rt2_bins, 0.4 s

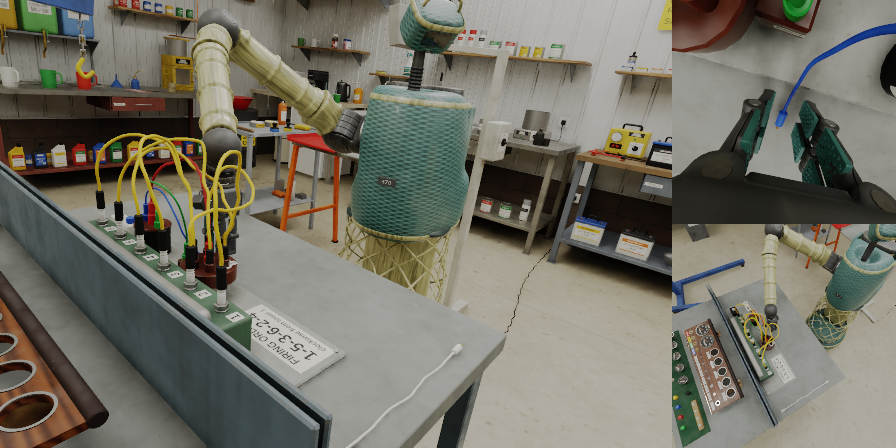R 738 -221 49, 0 0 -100, -29 -96 0, 32. Base. Camera 1484 376 467, -87 -36 -34, -42 90 11

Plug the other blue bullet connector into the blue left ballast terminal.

0 129 128 110 129 128 127 181 128 128 128
